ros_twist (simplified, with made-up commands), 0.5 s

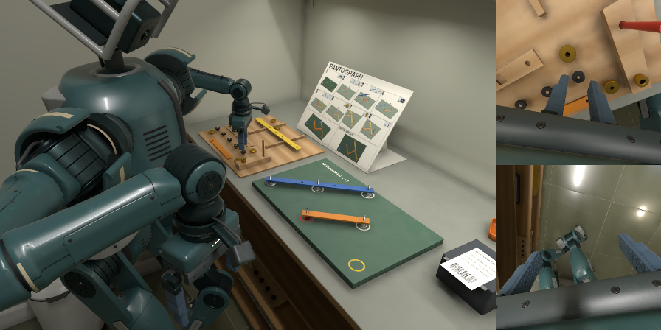R 311 -312 231, -1 0 -100, -38 -92 0, 110. L 170 479 53, 0 0 -100, -2 -100 0, 29. Base. Camera 466 -663 676, -20 83 -52, 97 22 -3

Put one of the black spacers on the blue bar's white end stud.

right_twist: {linear: {x: 0.000, y: 0.000, z: 0.000}, angular: {x: 0.00, y: 0.00, z: 0.00}}
right_gripper: {position: 0.110}
left_twist: {linear: {x: 0.002, y: -0.001, z: -0.046}, angular: {x: 0.00, y: 0.00, z: 0.00}}
left_gripper: {position: 0.029}
cmd_vel: {linear: {x: 0.000, y: 0.000}, angular: {z: 0.000}}
